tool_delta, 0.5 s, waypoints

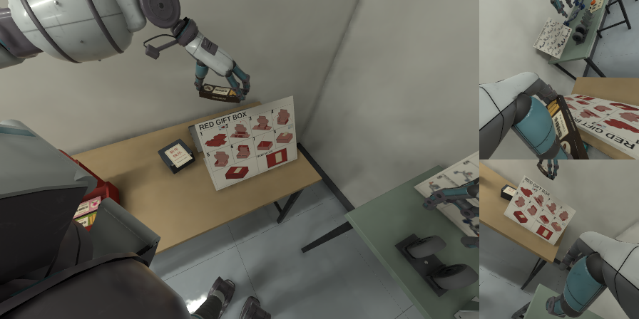R 448 385 110, -1 100 0, -40 -1 92, 39, tips 21 17 153, 22 99 155, 8 54 93. L -58 349 522, 5 97 25, -97 -1 24, 119, tips 21 20 149, 30 -129 154, 6 -131 154. Base. Camera 720, 0 82 58, 100 0 0

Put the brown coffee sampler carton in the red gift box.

R500500500500500499501t500500500i500500500m500500500 L501500500500499500496t500494503i500502501m500502500 B499500632
